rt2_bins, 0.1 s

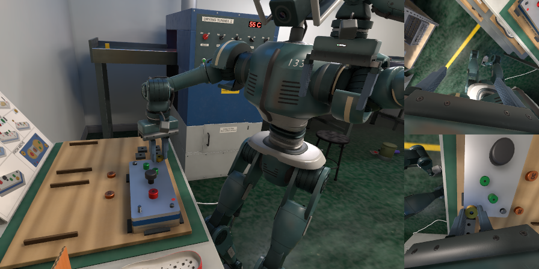R 402 -188 83, -1 0 -100, 98 -18 -1, 26. L 215 193 334, 0 0 -100, 0 -100 0, 110. Base. Camera 772 347 444, -66 -63 -40, -71 70 6

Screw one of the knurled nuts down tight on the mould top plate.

0 128 128 128 128 128 168 159 128 128 128 128 128 128 0 128 128 128
